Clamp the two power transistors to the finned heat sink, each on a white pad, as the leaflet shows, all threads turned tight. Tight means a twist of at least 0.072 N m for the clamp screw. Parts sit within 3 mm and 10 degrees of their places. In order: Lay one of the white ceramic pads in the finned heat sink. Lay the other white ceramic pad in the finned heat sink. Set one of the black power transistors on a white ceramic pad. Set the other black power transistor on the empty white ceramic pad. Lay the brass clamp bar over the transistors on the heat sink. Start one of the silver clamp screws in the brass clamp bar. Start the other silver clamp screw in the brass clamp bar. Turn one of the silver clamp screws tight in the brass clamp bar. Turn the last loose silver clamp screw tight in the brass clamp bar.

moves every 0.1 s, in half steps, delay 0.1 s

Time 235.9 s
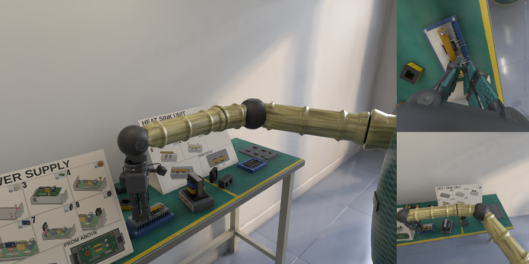C520 R457626422500600500520500402015e552571496

R493498512500402500500e500500502
R492500510500404500500e498500499
R490500509500404500500e497506497
R491500504500418500500e497502495
R492502502500440500485e497502495
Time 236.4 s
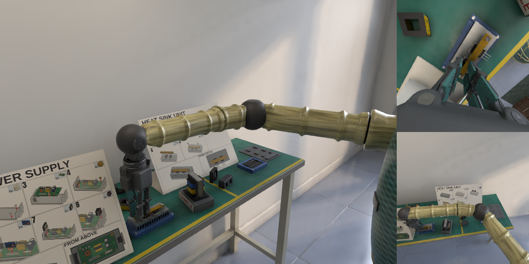C520 R455626425500600500589500455015e552571496

R498502500502482500500
R504502499500526500500
R509502496500562502500e504504507
R511502493500584500500e503504505
R510502491500596500500e503500503
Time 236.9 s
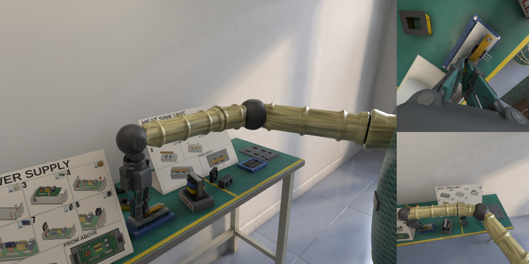C520 R455626425500600500583500444008e552571496

R510502489500600500500e500496500
R507502488500600500500e500498498
R505502486500600498500e499500494
R502502485498602499500e496502493
R500502485498602500500e496500493
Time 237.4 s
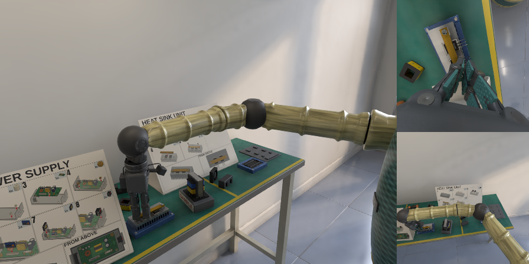C520 R457626422500600501504501400008e552571496

R498502486500590500500e498500492
R498502490500568500500e496502491
R498502492498540500500e497500495
R501502496498516500500e498502499
hold
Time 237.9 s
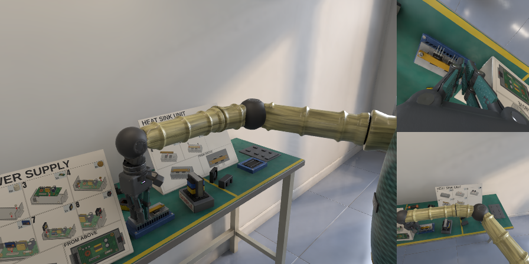C520 R456626420500600500444500417008e551570494

R501502498500500498500
hold
R500500500500500500500
hold
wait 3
R500500500500500500510
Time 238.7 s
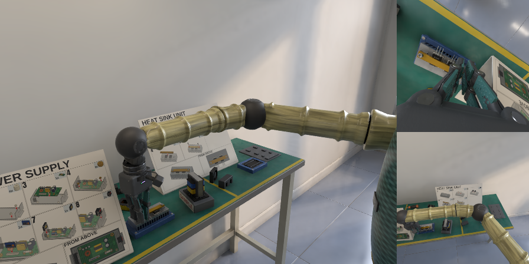C520 R456626420500600500443500417008e551570494

R500500500500500500507
hold
hold
R502500500500490500500
R504500501500468500500
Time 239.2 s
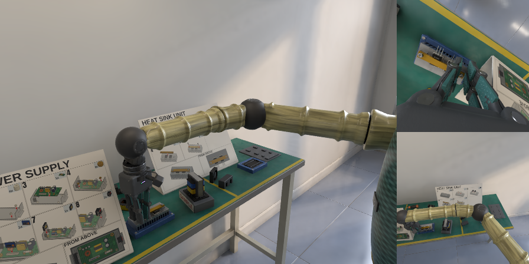C520 R456626420500600500446500416015e551570494

R505500505500444498500e501504504
R504500509500420498500e501508506
R501500512500404500500e504502509
R499498513500398500500e507502511
R497498513500400500500e504502507
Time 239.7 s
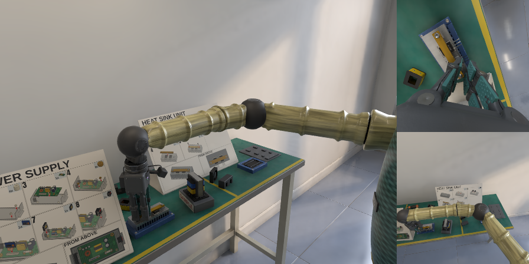C520 R457626422500600500508500400015e551570496

R495500512500400500500e501504504
R494500510500402500500e500504502
R492500508500404500500e497500497
R490502509502408500500e499498496
R491500506502426500500e499500496
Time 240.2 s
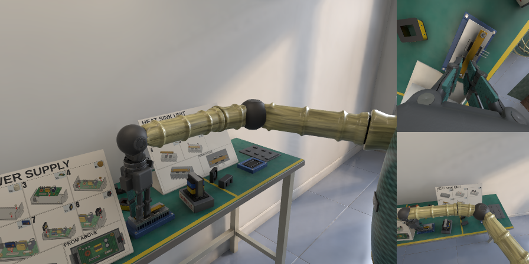C520 R455626425500600500584500446015e552571496

R494502501500448500485e500502498
R498502499500474500500
R498500500500492500500
hold
R502500500500506500500
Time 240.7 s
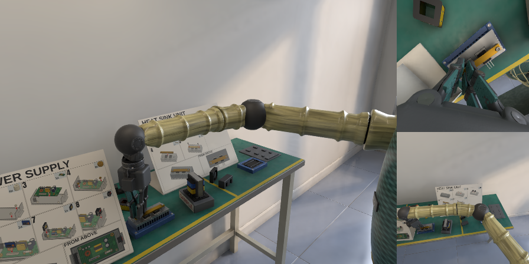C520 R454626425500600500597500476008e551571496

R506502499500526500500
R507502496500550500500e503504505
R509504494500574500500e500506502
R510504491500590500500e500506502
R510506489500596500500e503504503
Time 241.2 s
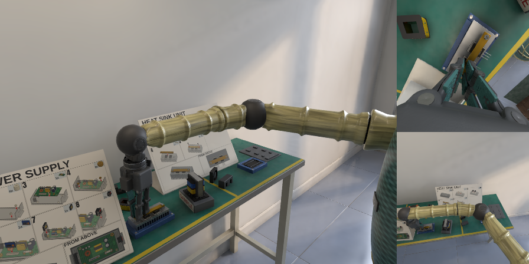C520 R455626425500600500578500438008e552571496

R509506487500598500500e502500501
R507506486500600500500e499500496
R505506486498602499500e497500495
R502506485498604500500e497506495
R498506486498600500500e496508493
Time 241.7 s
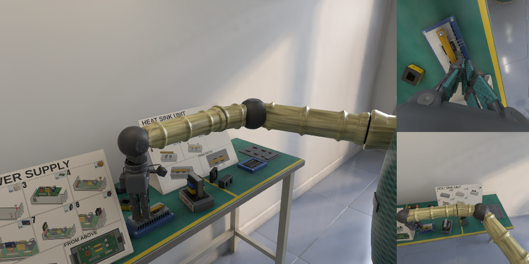C520 R457626422500600501497501400008e552570496

R497506488498582500500e493502489
R496506491498560499510e496498491
R499502494500534498507e496504493
R500500498500508500500
R502502501500482500500
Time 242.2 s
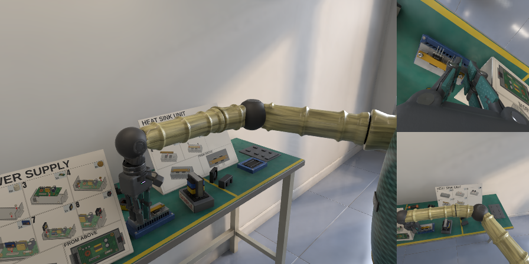C520 R456626419500600501445501416015e550571494

R503500505500456500500
R502500510500428500500e504502509
R503500512500408500500e505508511
R501498512500400498500e504502507
R497498513500400498500e506500509
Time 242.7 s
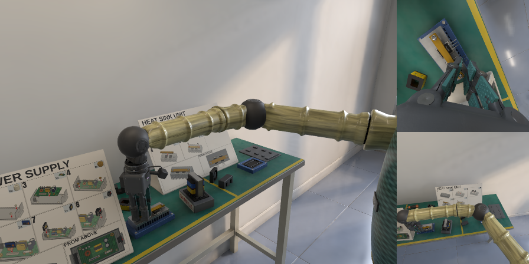C520 R457626422500600500501500400015e551571496

R495498512500400500500e501502504
R495500512500402500500e503502505
R492502510500402500500e498502499
R491502506500404500500e497506497
R491500504500418500500e497502495
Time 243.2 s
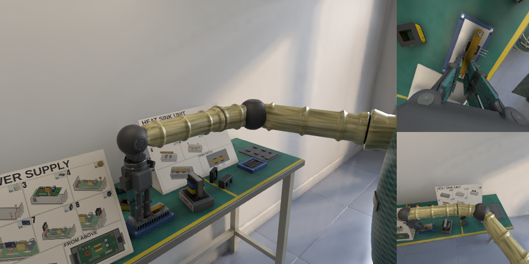C520 R455626425500600500580500441015e552571497

R493502504500438500485e497500495
R495502503500464500500e500498498
hold
hold
hold
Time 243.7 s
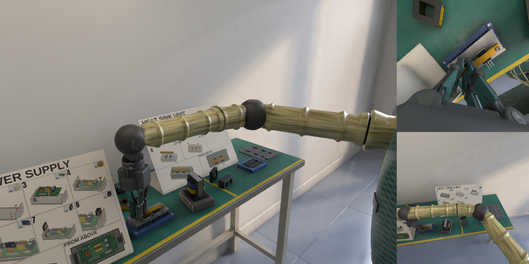C520 R454626425500600500597500476008e551571496

R503500497500516500500
R505502497500538500500e500500502
R509504496500564500500e501504504
R511504493500586500500e501508504
R512506491500596500500e500502502
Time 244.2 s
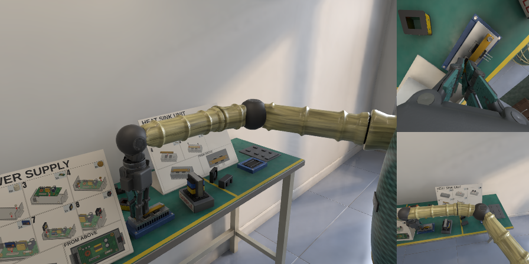C520 R455626425500600500577500436008e552571496

R510506489500598500500e500500500
R507506488500600498500e497504495
R505506486498602499500e497502495
R502506485500602500500e499502494
R500506485500602500500e496506491
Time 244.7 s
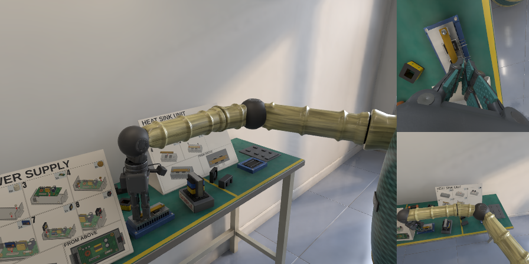C520 R457626421499600501495501400008e551571496

R497506486498590499500e496506491
R496506491498570499500e496500491
R496506493500544500500e499500494
R499506496500518500500
hold
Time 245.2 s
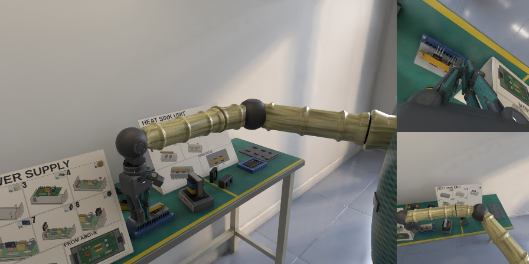C520 R456626419500600501444501417008e551570494

hold
R500502498500500500510
R500500500500496500507
R502500501500480498500
R503500505500456498500e501504504
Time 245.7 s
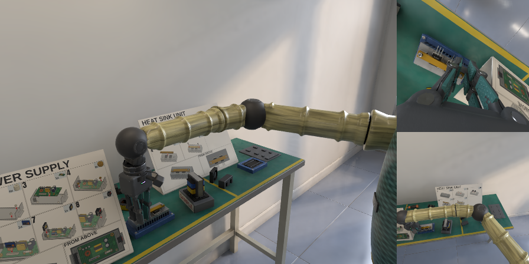C520 R456626419500600501447500415015e551570494

R502500510500430500500
R503500512500410500500e505506511
R501498512500398500500e504506509
R499498513500398498500e504506507
R495498514500400498500e503504505
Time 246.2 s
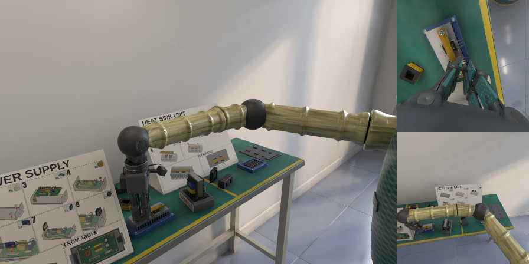C520 R457626423500600500529500404015e552571496

R494500510500402500500e500502502
R492502508500402500500
R490500509500404500500e500496498
R491500506500418500500e500502498
R493502504500438500485e500506498
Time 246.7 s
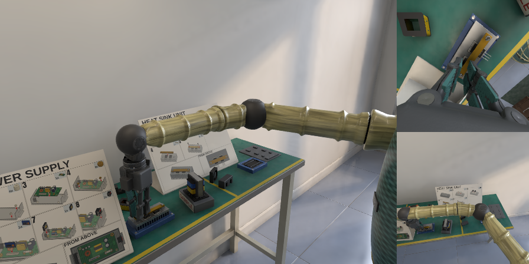C520 R455626425500600500589500455015e552571496

R496502501500464500500e497504497
hold
hold
hold
R503502497500518500500
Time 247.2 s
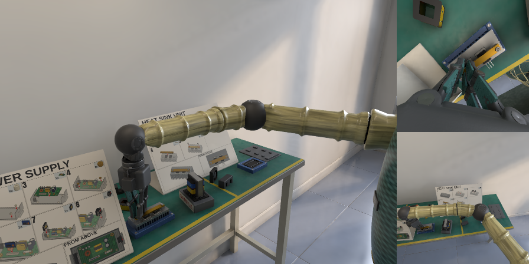C520 R454626425500600500597500476008e551572496

R505502497500540500500
R509504494500564500500e500500502
R511504493500586500500e503506505
R510506491500596500500e500508502
R510506489500598500500e500502500
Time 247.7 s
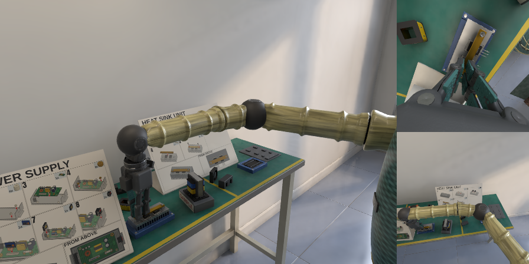C520 R456626424499600500564501423008e552572497

R507506488500600498500e497500495
R505506486498602499500e497506495
R502506485498604500500e494504491
R500506485500604500500e493502487
R497506486500590498500e498502490
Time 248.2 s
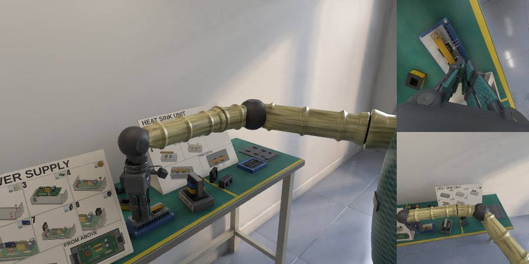C520 R457626421500600501476501403008e551571495

R496506491498570499510e493502489
R497504495498542500507e494502493
R499502496500518500500
R502502500500492500500
R502500501500466500500
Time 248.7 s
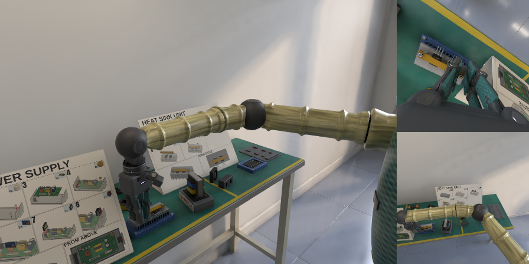C520 R456626419500600501445501416015e550571494

R504500507500440498500e504506507
R505500511500416498500e504506509
R501500512500402500500e504502509
R499498513500398500500e504504509
R497498513500398498500e501504504
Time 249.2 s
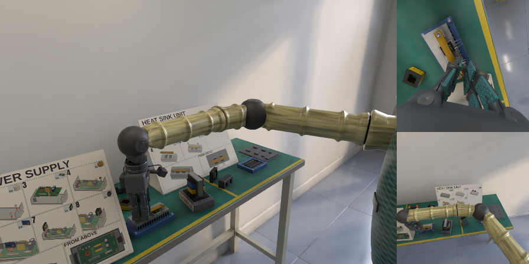C520 R457626422500600500521500402015e552571496

R495500512500400498500e503500503
R492502510500402500500e503502503
R490500509500404500500e502500501
R491502506500412500500e500500498
R493502504500430500500e500502498
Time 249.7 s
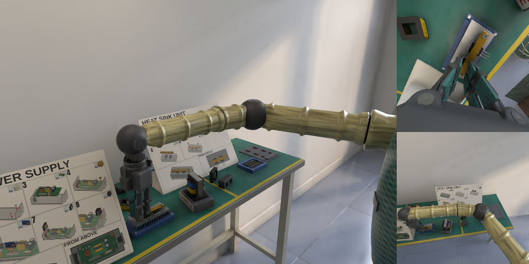C520 R455626425500600500586500449015e552571496

R494502501500454500485e500504498
R496502501500478500500
hold
hold
R504500499500510500500
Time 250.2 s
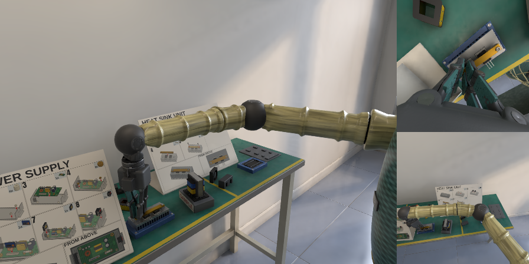C520 R454626425500600500597500476008e551572496

R505502497502530500500
R507502496502554500500e500500500
R511504493500578500500e503504505
R510506491500594500500e506506507
R510506491500598500500e503504503
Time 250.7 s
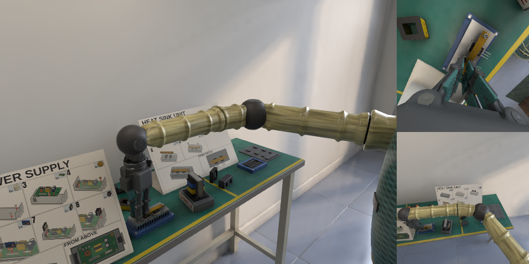C520 R456626424500600500570500428008e552571496

R509506487500598500500e500506500
R507506486498602499500e500504498
R502506485498602499500e496500493
R500506485500604500500e496504491
R498506486500598500500e496504491
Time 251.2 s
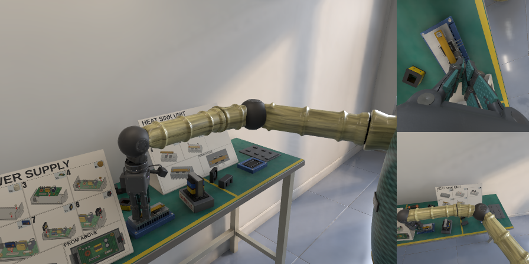C520 R457626421500600501493501400008e552571496

R497506488498580500500e493502489
R496506493498554499500e499502494
R497506497498528499500e500506498
R500506498
hold
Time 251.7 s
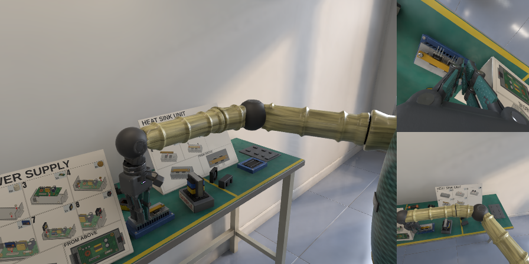C520 R456626419500600500444500417008e551571494

hold
R500504498500500500510
R500500500500498500507
R502500501500480500500
R503500505500456500500e504500507
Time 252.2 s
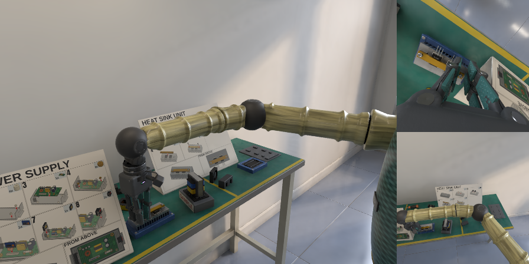C520 R456626420500600500450500414015e551571494

R504500509500430498500e504502507
R503500512500408498500e501504506
R501498512500400500500e504502509
R499498513500398500500e501502506
R497498511500400500500e501504504
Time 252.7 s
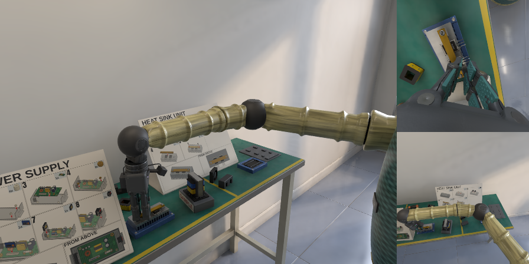C520 R457626423500600500529500404015e552571496

R492500510500402500500e503502503
R492504510500404500500e500498500
R490502509502404500500e499498496
R491500504502418500500e496500493
R492500502500438500485e500504498
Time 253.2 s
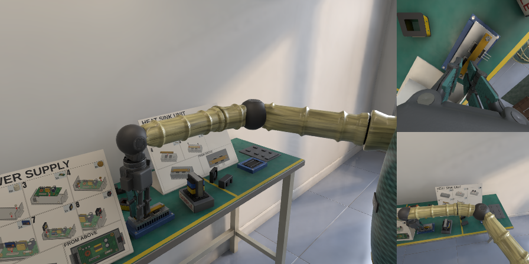C520 R455626425500600500589500455015e552571496

R496502501500464500500e502504501
hold
R502502500500498500500
hold
R504502499500518500500
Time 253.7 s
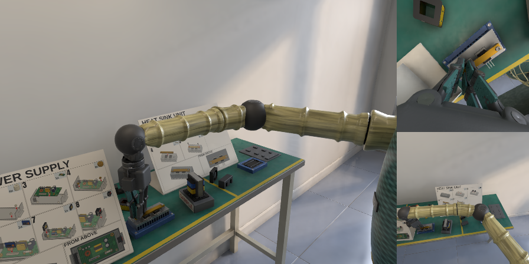C520 R454626425500600500597500476008e551572496

R506502499500540500500
R509504496500564500500e498502500
R511504493500586498500e500508502
R512506491500596498500e498506499
R510506489500598500500e500500500
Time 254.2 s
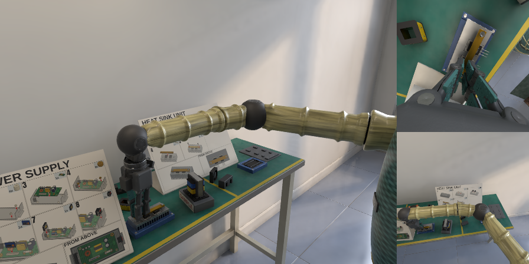C520 R456626424500600500564500423008e552572497

R507506488500598500500e500500498
R505506486500602498500e496502493
R502506485498604499500e496502493
R498506484498604500500e493506489
R497506486500590500500e495504489
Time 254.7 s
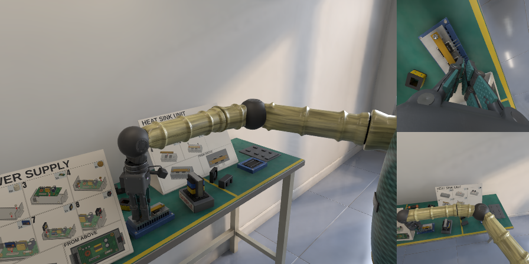C520 R457626421500600500476500403008e551571495

R496506491500568498510e498502492
R499504494498542500507e497508497
R499502496498518500500
R502502500500492500500
R502502501500466500500
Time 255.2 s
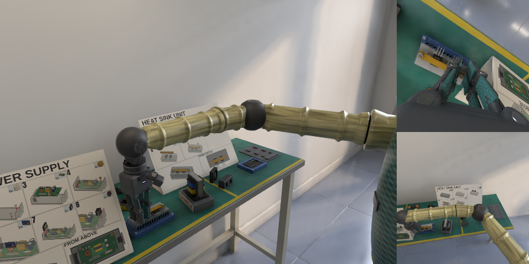C520 R456626420500600500445500416015e551571494

R503500505500440498500e506502509
R503500512500414498500e504508509
R501498512500402500500e502504508
R499498513500398500500e507500511
R497500511500398500500e503498505
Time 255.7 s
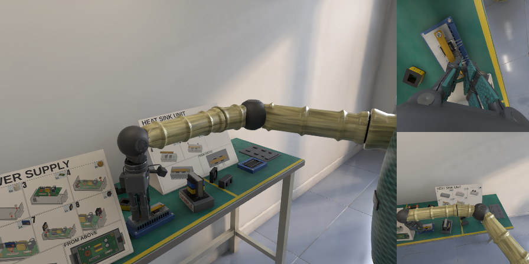C520 R457626422500600500512500401015e551571496

R493498512500400500500e500498502
R492498510500402500500e500500502
R492502508500404498500e500502498
R491502506500412500500e497506497
R491502504500430500500e497502495
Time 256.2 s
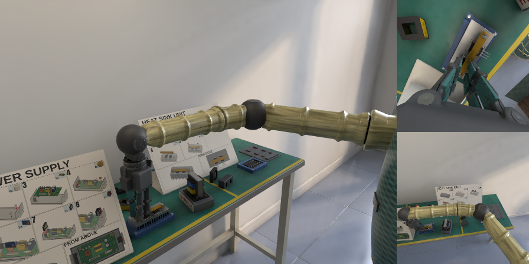C520 R455626425500600500590500456015e552572496

R495502503500454500485e500498498
R498502500500478500500
hold
R502500500
R504500499502510500500
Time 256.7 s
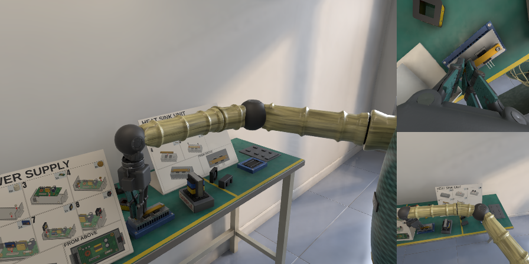C520 R454626425500600500597500476008e551571496

R506502499502530500500e503504503
R507502496500554500500
R511504493500578500500e503506505
R512506491500594500500e503506505
R510506489500598500500e500502500
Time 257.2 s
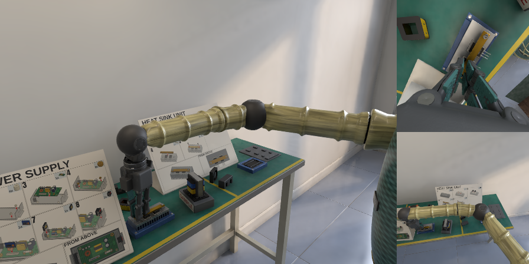C520 R455626425500600500576501435008e552572496

R509506487500600500500e500500498
R505506486500600498500e496504493
R502506485498602499500e496502493
R500506485498604500500e496500493
R498506486500598500500e496506491
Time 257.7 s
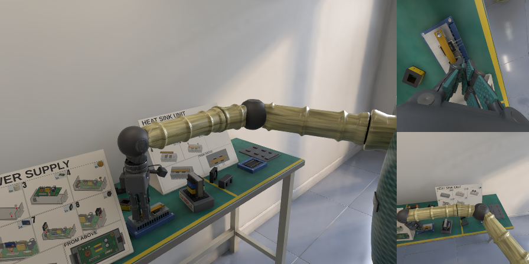C520 R457626421499600500483500401008e551571495

R497506488500578498500e495504489
R496506493498554499500e496500493
R499506494498528500500e497506497
R500506498
hold
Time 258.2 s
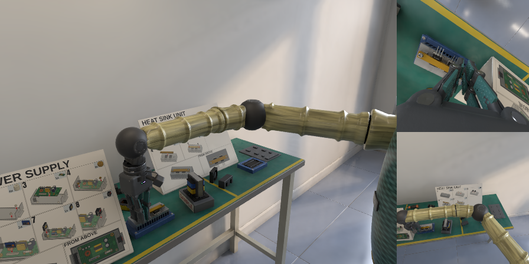C520 R456626419500600500444500417008e551571494

hold
R500504498500500500520
R500500500500496500500
R500500502500480500500
R503502505500458498500e503504505
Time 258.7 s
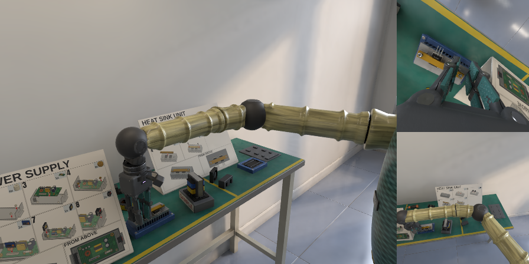C520 R456626419500600500447500415028e551571494

R504502509500430498500e504504507
R503500512500408500500e502504508
R499500513500398500500e504504509
R497500513500398500500e501502506
R495498512500400500500e503500505
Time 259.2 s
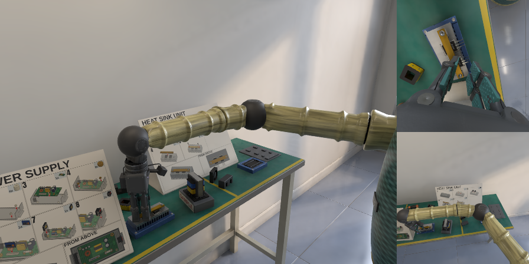C520 R457626422500600500520500402028e551571496

R494500510500402500500e500504502
R492500510500402500500e498502499
R490498509500404500500e497498497
R493500506500420500500e497502497
R493500504500440500500e500500498
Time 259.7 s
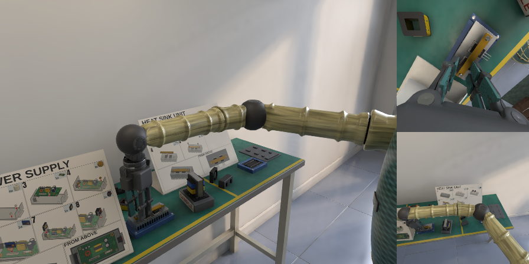C520 R455626425500600500589500455028e552572496

R496500501500464500500e500498498
hold
hold
R500500500
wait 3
R500502500
hold
hold
R500502500500498500472
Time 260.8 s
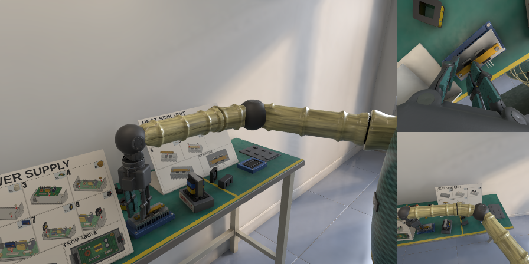C520 R454626425500600500597500475028e551572496

hold
R500504500
hold
hold
hold
hold
